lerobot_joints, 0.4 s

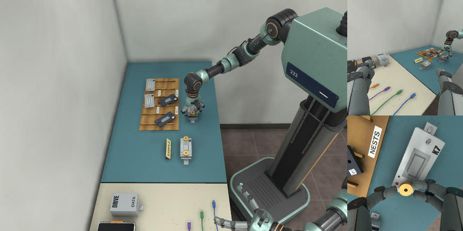R joints -9 36 99 35 -88 -172, 374 -413 36, 0 0 -100, -100 5 0, 28, tips 0 -23 130, 12 22 131, -12 22 131. L joints 13 20 79 97 -72 7, 573 163 225, 37 -91 -18, -93 -38 0, 126, tips 0 75 145, 12 -74 147, -12 -74 147. Torso joints 818. Base. Camera 878 389 1095, -29 -60 -75, -88 47 -4
{"right_j1.pos": -9.2, "right_j2.pos": 35.7, "right_j3.pos": 99.0, "right_j4.pos": 35.4, "right_j5.pos": -88.2, "right_j6.pos": -171.7, "right_grip.pos": 22, "right_thumb_x.pos": 0.0, "right_thumb_y.pos": -23.3, "right_thumb_z.pos": 129.7, "right_index_x.pos": 11.5, "right_index_y.pos": 21.9, "right_index_z.pos": 130.9, "right_middle_x.pos": -11.5, "right_middle_y.pos": 22.2, "right_middle_z.pos": 131.0, "left_j1.pos": 13.4, "left_j2.pos": 19.7, "left_j3.pos": 79.0, "left_j4.pos": 97.1, "left_j5.pos": -72.5, "left_j6.pos": 6.6, "left_grip.pos": 100, "left_thumb_x.pos": 0.0, "left_thumb_y.pos": 75.1, "left_thumb_z.pos": 145.4, "left_index_x.pos": 11.5, "left_index_y.pos": -74.1, "left_index_z.pos": 146.5, "left_middle_x.pos": -11.5, "left_middle_y.pos": -74.1, "left_middle_z.pos": 146.5, "t1.pos": 817.9, "forward.pos": 0.0, "left.pos": 0.0, "turn_left.pos": 0.0}

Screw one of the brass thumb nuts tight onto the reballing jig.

{"right_j1.pos": -9.1, "right_j2.pos": 35.7, "right_j3.pos": 98.9, "right_j4.pos": 35.4, "right_j5.pos": -88.3, "right_j6.pos": -171.2, "right_grip.pos": 14, "right_thumb_x.pos": 0.0, "right_thumb_y.pos": -18.3, "right_thumb_z.pos": 129.7, "right_index_x.pos": 11.5, "right_index_y.pos": 16.9, "right_index_z.pos": 130.9, "right_middle_x.pos": -11.5, "right_middle_y.pos": 17.2, "right_middle_z.pos": 131.0, "left_j1.pos": 13.4, "left_j2.pos": 19.7, "left_j3.pos": 79.1, "left_j4.pos": 97.1, "left_j5.pos": -72.5, "left_j6.pos": 6.6, "left_grip.pos": 100, "left_thumb_x.pos": 0.0, "left_thumb_y.pos": 75.2, "left_thumb_z.pos": 145.4, "left_index_x.pos": 11.5, "left_index_y.pos": -74.1, "left_index_z.pos": 146.5, "left_middle_x.pos": -11.5, "left_middle_y.pos": -74.1, "left_middle_z.pos": 146.5, "t1.pos": 817.9, "forward.pos": 0.0, "left.pos": 0.0, "turn_left.pos": 0.0}
